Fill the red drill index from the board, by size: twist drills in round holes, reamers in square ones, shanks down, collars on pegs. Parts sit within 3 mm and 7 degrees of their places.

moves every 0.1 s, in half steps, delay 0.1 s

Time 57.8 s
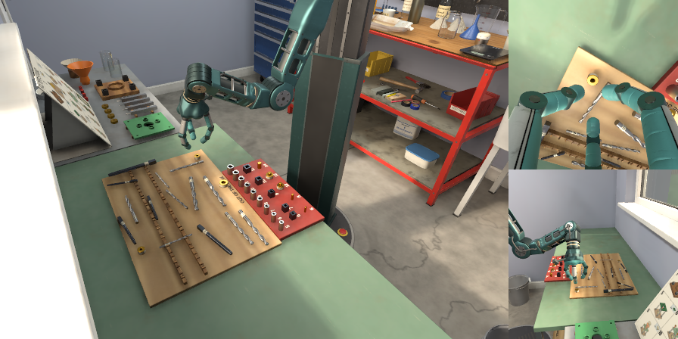C536 R454642483499600500552500415039t500479653i519511652m466520654e518607496

Rm507496500
Rm507496499
Rm507496499
Rm507496499
Rm507496499
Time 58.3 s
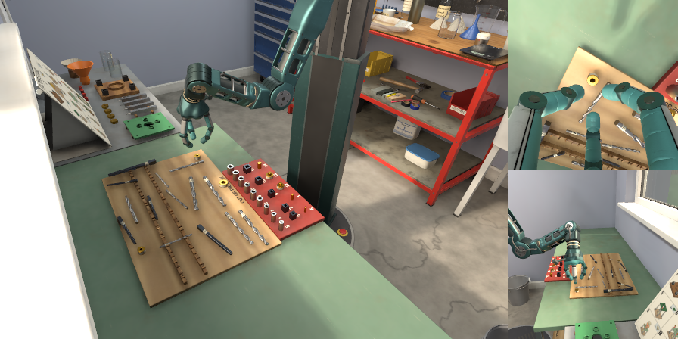C536 R454642483499600500552500415032t500479653i519511653m475515653e518607496

hold
hold
R497524499
R497546499
R500552500
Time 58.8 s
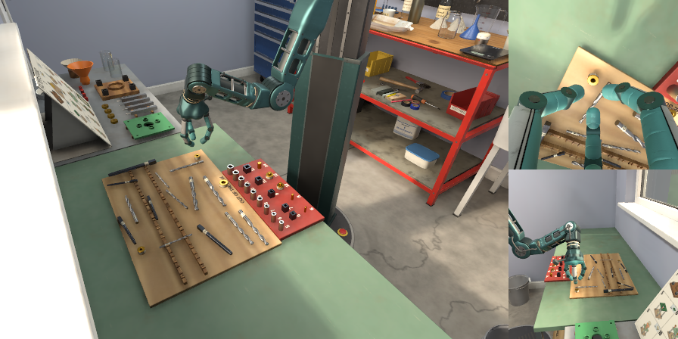C536 R453643482499600500553500415027t500479653i519511653m481511652e519607496

R500546500500500500500
R500538500
R500530500
R500520500500500500500
R500514500
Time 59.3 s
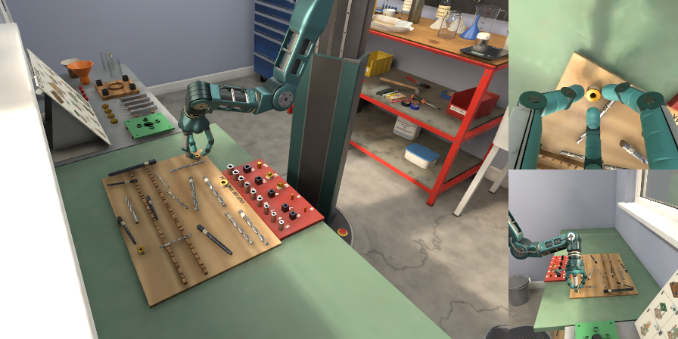C536 R453655482500600500552500415027t500479653i519511653m482511652e520608498

hold
R500502500
hold
R500500500
Rt500503500i497498500m502499500
Rt500505500i495497500m504498500
Rt500505500
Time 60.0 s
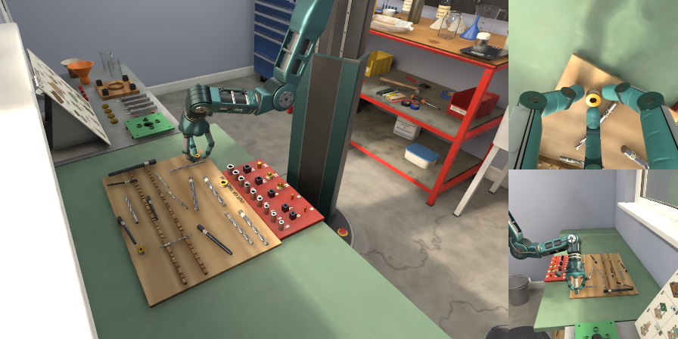C536 R453657482500600500553500415026t500479653i518511653m482510652e521608498

Rt500505500i495497500m504498500
Rt500505500i495497500m504498500
Rt500501500i498499499m501500500
Rt500506497i491495495m508495496
Rt500512493i484491489m516491490
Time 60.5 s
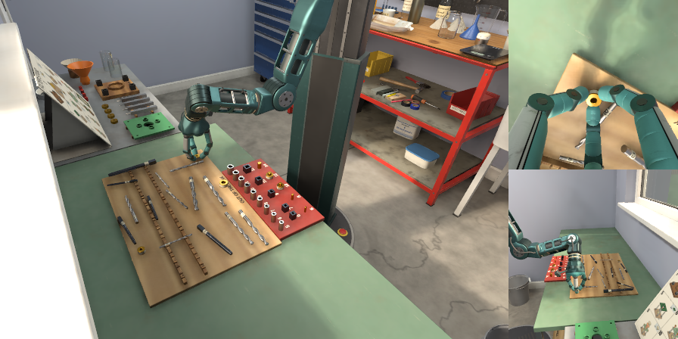C536 R453657482500600500553500415017t500484653i514508654m485509653e521608498

Rt500517491i479488486m521488487
hold
Rt500515492m519489488
hold
hold
R505478488500494500500
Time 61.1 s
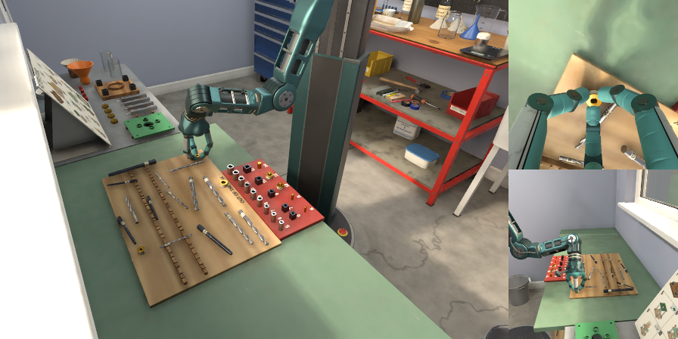C536 R453657482500600500553500415014t500486652i513508652m487508652e521608498

R512456471500486500500
R528448445500474500500
R548456420501462497500
R566466405501452496500
R576472402501446496500
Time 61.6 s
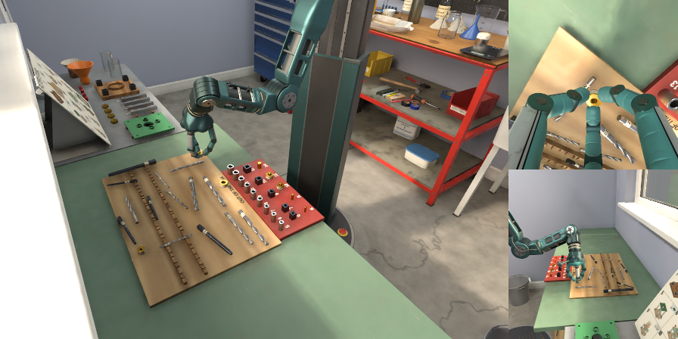C536 R459647472500600500567500426014t500486652i513508652m487508652e523608495

R585480405499444498500
R591484412499442498500
R598488418499442498500
R604490425501440497500
R611494433502438499500
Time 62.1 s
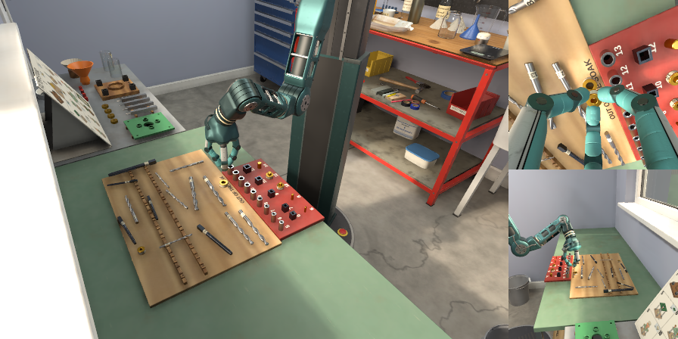C536 R482642447501600502595500468013t500486652i513508652m487508652e533609491

R616496442500438500500
R619500453500438500500
R620502462502438499500
R615512474502440499500
R601520482500448500500
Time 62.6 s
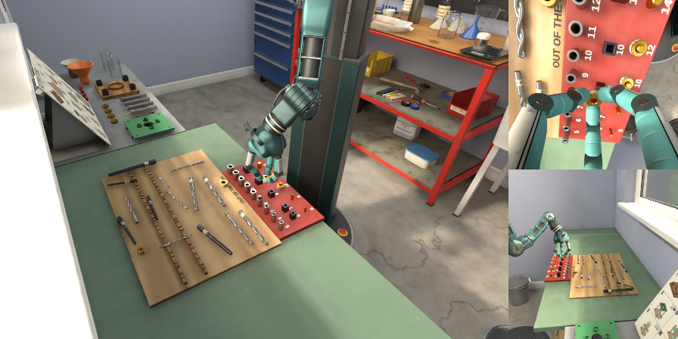C536 R513641433498600505597501525013t500486652i513508652m487508652e543611494

R569532493500464500500
R541536497499478498500
R517524501
R504508501
hold
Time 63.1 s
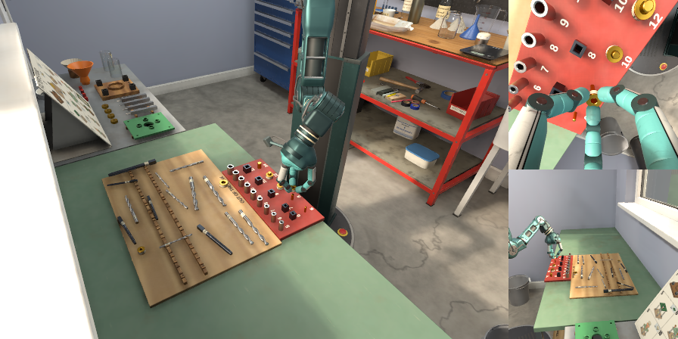C536 R530648431496600504585501553013t500486652i513508652m487508652e546612500

hold
R499504498497500499500
R499508498497500497500m519490488
R497510499m519491488
R498510501m519491488
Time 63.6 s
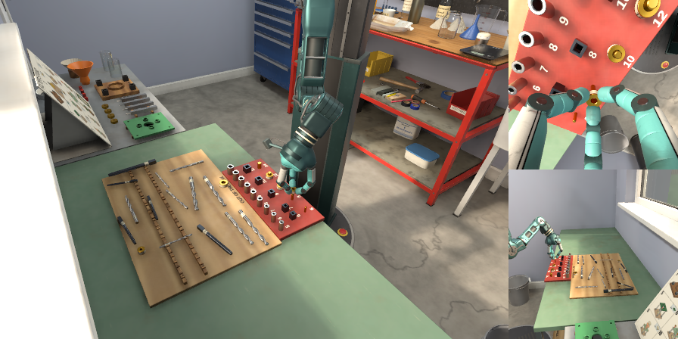C536 R530649430498600503585500553013t500486652i513508652m487508652e546612501

R500510500m519491489
R502510499m519491489
R500506500m519491489
Rm519491489
Rm519491489
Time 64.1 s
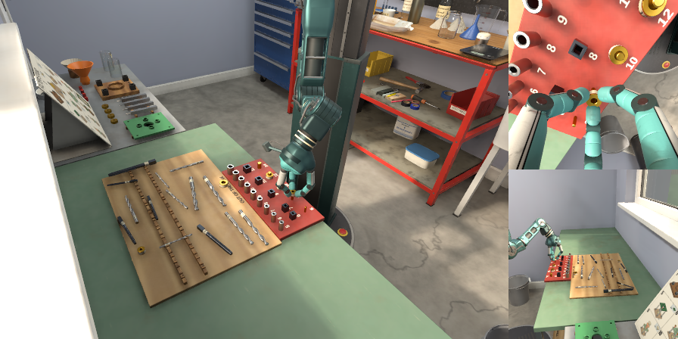C536 R530651430498600503585500553013t500486652i513508652m487507651e546612501

Rm519491489
R500502500m519491489
R500508500m519491489
R500514500m519491489
R500518500m519491489
R500516500m519491489
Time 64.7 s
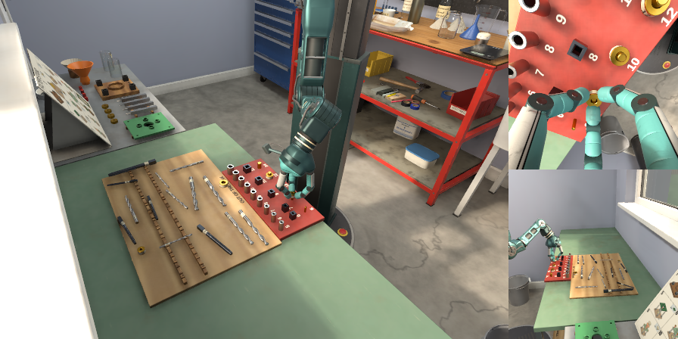C536 R530653430498600503585500553013t500486652i513508652m487507651e546612502

R501510502m519491489
R500506500m519491489
R500504500m519491489
Rm519492489
Rm519492489
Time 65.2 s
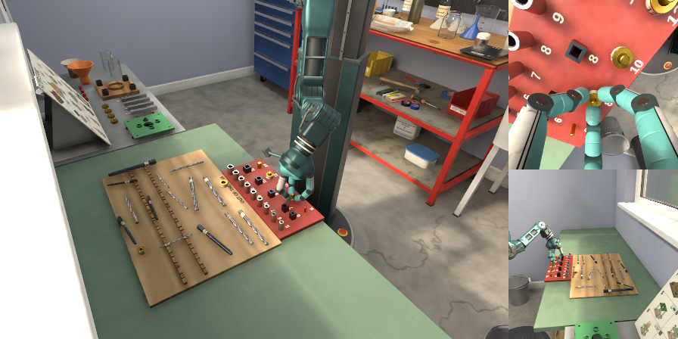C536 R530656430498600503585500553013t500486652i513508652m487507651e546612502

Rm519492489
Rt500497498i498499497m500501498
Rt500495498i504502499m496502499
Rt500495498m496502499
Rt500494498i504503499m496503499
Rt500491501i505503500m495503499
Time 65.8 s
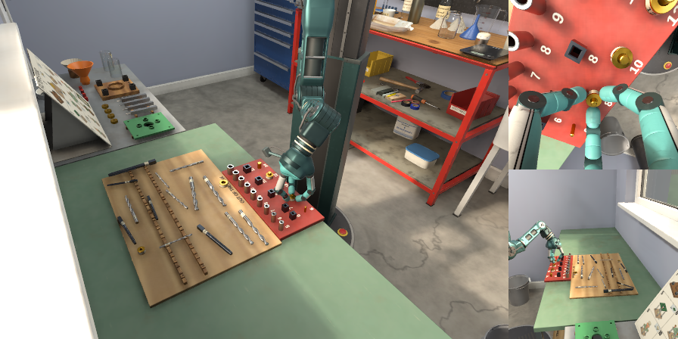C536 R530655430498600503585500553021t500481650i516509651m484509650e546612502

Rt500493502i507504501m493504501
Rt500496503m494503502
hold
hold
hold
R489474499t500499500
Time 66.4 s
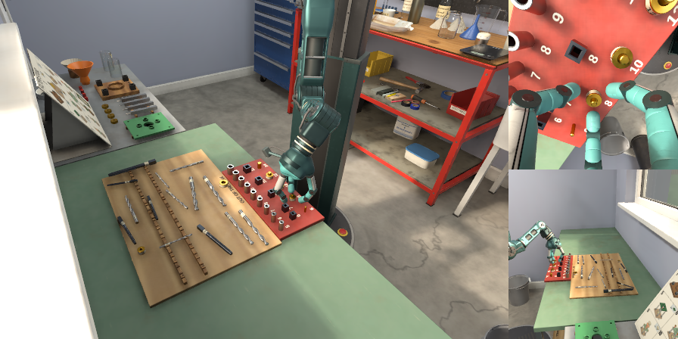C536 R530655430498600503585500553038t500473652i523513652m476514652e546612502

R475450500500504500500
R444442503499508498500
R413446511501512497500
R389458521501516497500
R378472531499518498500
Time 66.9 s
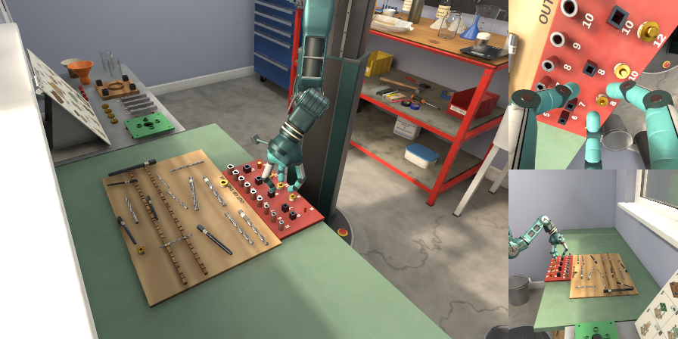C536 R519645431500600503588499548038t500472652i523513652m476514652e544612498

R376484540497516499500
R379488547498516501500
R391494554499516503500
R408500553497514503500
R430508543497510503500
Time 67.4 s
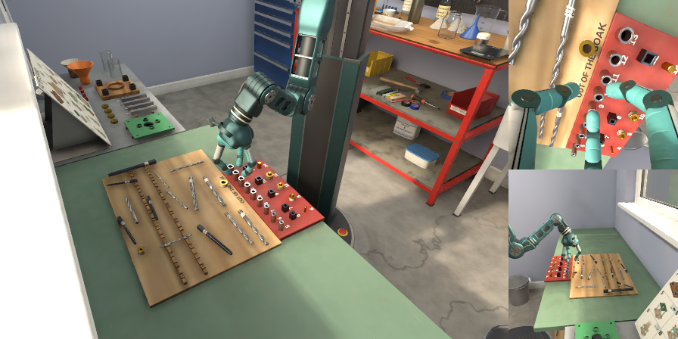C536 R487640442502600501594498534038t500472652i523513652m476514652e536611496

R455512531499508504500
R478510516
hold
hold
hold
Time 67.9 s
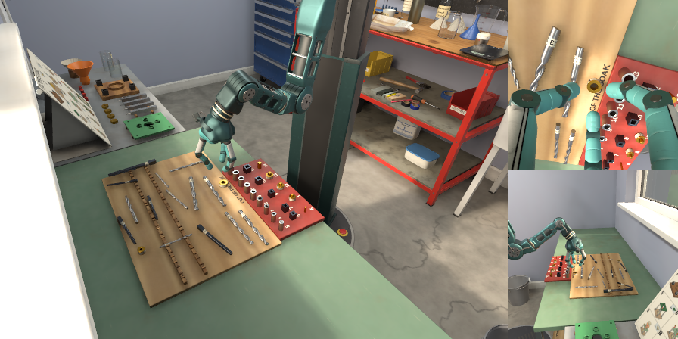C536 R476642449500600500596500528038t500472652i523513652m476514652e534611498

Rt500505502i496497501m493504501
hold
Rt500505502m493504501
Rt500508500i496497501m493504500
Rt500510499i496497501
